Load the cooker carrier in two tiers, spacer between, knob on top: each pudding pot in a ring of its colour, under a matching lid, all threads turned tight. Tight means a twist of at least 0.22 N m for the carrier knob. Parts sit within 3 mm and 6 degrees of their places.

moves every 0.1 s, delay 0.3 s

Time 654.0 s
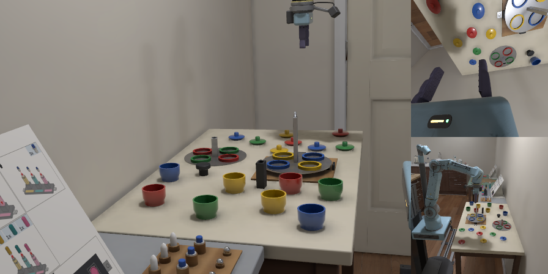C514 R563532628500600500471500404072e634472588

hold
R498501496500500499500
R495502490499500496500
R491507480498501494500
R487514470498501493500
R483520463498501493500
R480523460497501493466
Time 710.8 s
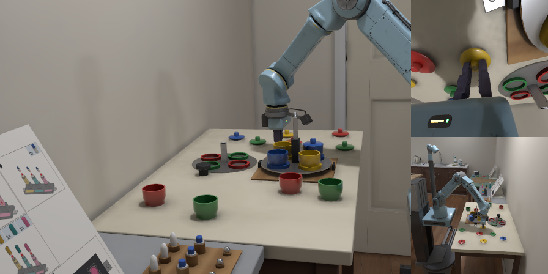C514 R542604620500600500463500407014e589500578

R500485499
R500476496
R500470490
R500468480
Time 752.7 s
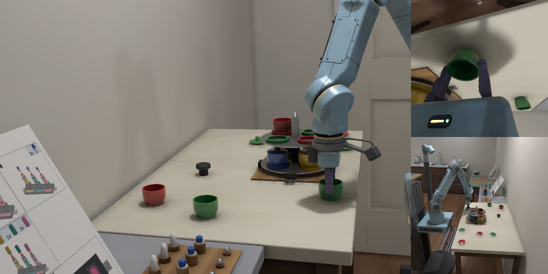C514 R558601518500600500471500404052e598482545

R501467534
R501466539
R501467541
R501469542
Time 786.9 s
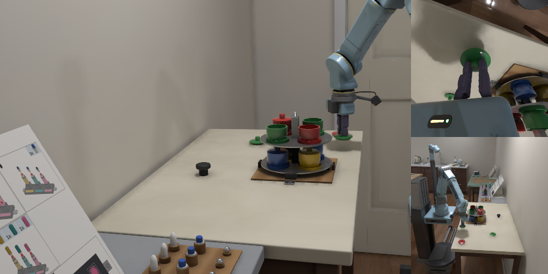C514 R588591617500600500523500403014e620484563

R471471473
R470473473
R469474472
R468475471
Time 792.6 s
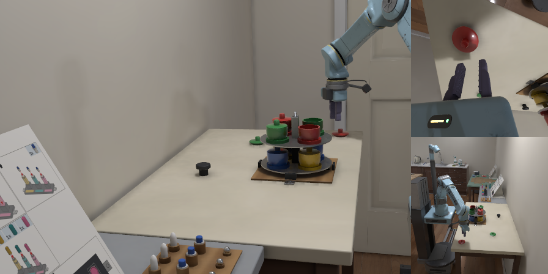C514 R596595659500600500523499403027e623507591

hold
hold
hold
R502502500
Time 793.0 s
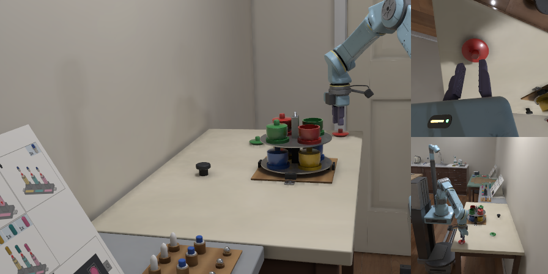C514 R598598661500600500523500403027e623509592

R504504501
R504510501
R501515501
R500514500
R500509500
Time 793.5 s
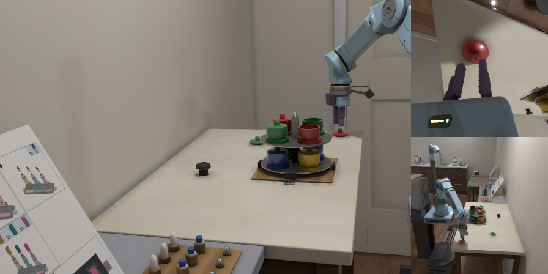C514 R599599661500600500523500403027e624510593

R500505500500500500473
hold
hold
hold
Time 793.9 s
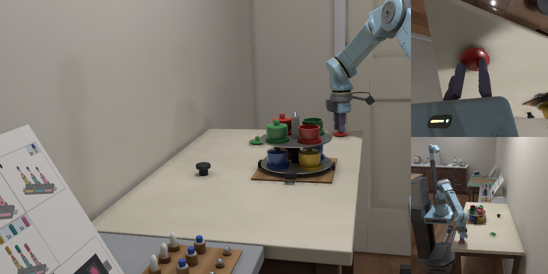C514 R599604661500600500523500403027e624512594

hold
hold
hold
hold
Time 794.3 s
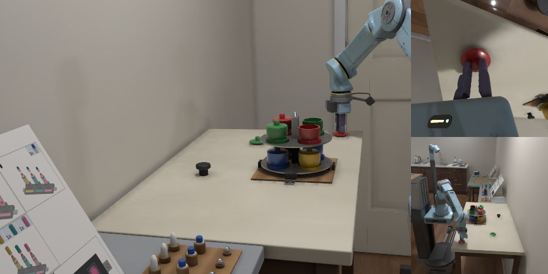C514 R599604661500600500523500403014e624511594

R500493500
R499484497
R495474489
R491469479
R486468469
R484471461
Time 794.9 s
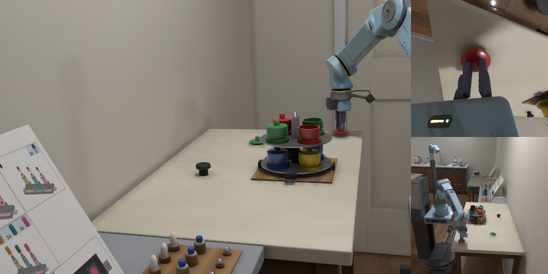C514 R598599660500600500522500403014e624507591

R482475458
R482478456
R481481455
R481482455
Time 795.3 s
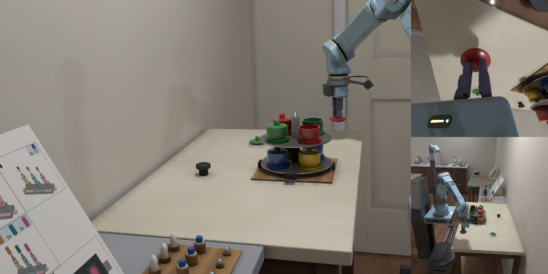C514 R593587648500600500523500403014e622497581

R480484454
R480484453
R480485454
R481486454
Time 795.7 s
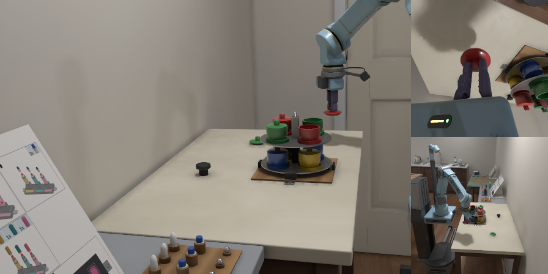C514 R584578629500600500523500403014e620486566

R480487453
R480488454
R480489454
R480490453
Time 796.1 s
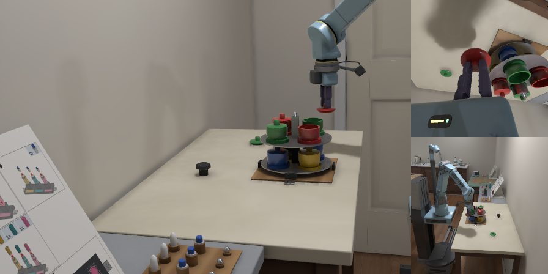C514 R574571606500600500523500403014e618477548

R480491452
R480494454
R481499457500500500500
R484504463
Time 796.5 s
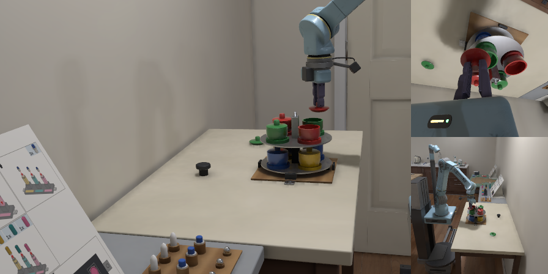C514 R565566585500600500523500403014e618473536

R490508476
R495510488
R498507496
hold
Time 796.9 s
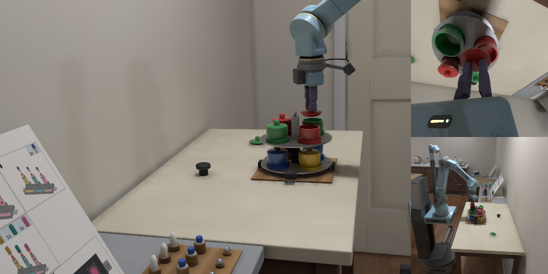C514 R557566567500600500523500403014e617473531

hold
R500500500
hold
R500503500
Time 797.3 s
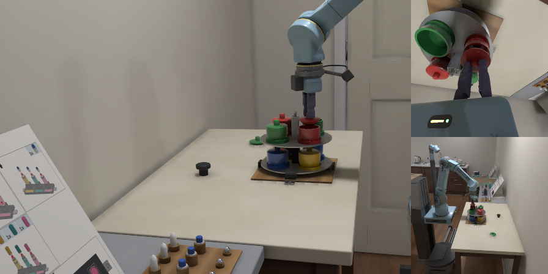C514 R556569566500600500522500403014e616473531

R499506499
R499509499
R500509500
R500507501
R500505500
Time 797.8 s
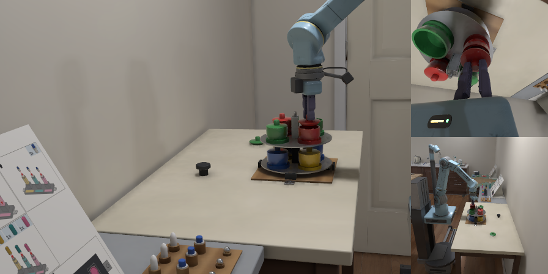C514 R556571565500600500523500403014e615473533

hold
R500501500
hold
hold
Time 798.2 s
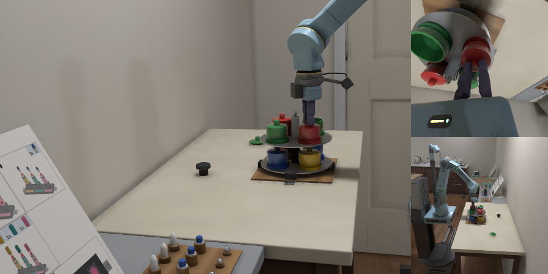C514 R556574565500600500522500403014e614474534

R500500500500500500510
R500500500500500500509
hold
hold
R500496499
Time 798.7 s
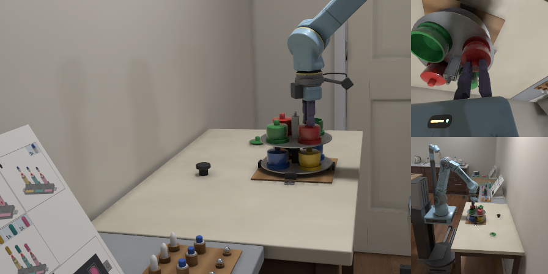C514 R556574565500600500522500403016e614474534

R500487498
R499476503
R497467512
R492470524
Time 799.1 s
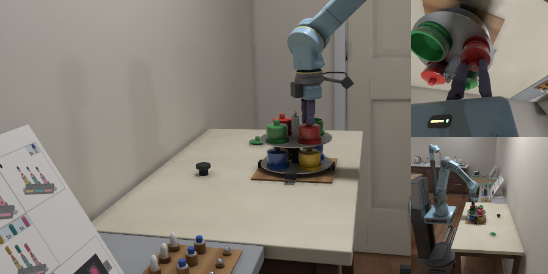C514 R556571565500600500522500403023e615473532

R487483538e493507524
R484498548500500500504
R484509551
R484515548
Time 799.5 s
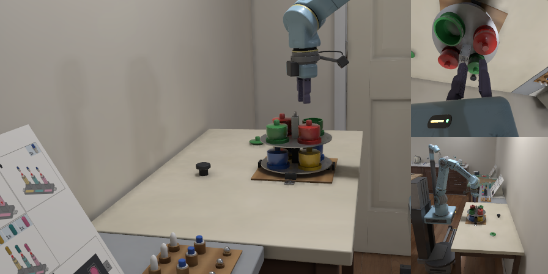C514 R553559575500600500523500403023e616474535

R484519548
R484522547
R485523546
R485524546
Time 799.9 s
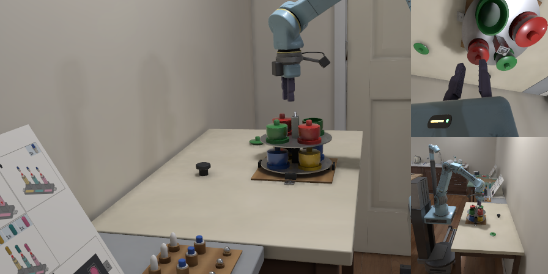C514 R546565597500600500523500403027e608481552

R485525546
R485526545
R485526545
R485526545
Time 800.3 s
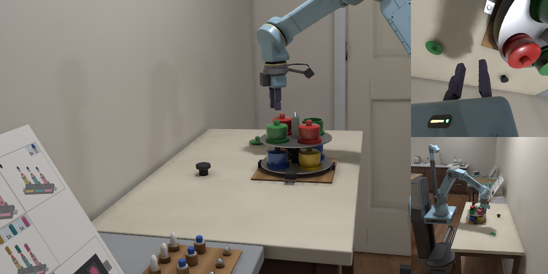C514 R540575617500600500522500403027e599494568

R484527545
R485528541
R487527537
R490523528
